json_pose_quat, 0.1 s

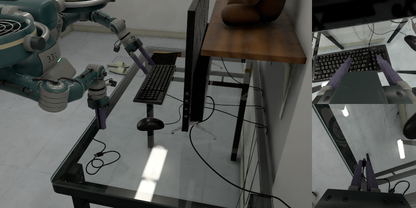R 283 13 14, 0 0 -100, 89 -46 0, 10. L 388 348 121, 62 -4 -79, -6 -100 0, 80. Camera 720 -861 713, -20 82 -53, 97 24 -1
{"right": {"position": [0.283, 0.013, 0.014], "rotation": [0.001, 0.853, 0.522, -0.002], "gripper": 0.010}, "left": {"position": [0.388, 0.348, 0.121], "rotation": [0.010, 0.945, -0.026, 0.326], "gripper": 0.080}}

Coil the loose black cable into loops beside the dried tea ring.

{"right": {"position": [0.306, 0.011, 0.023], "rotation": [0.001, 0.903, 0.429, -0.002], "gripper": 0.000}}
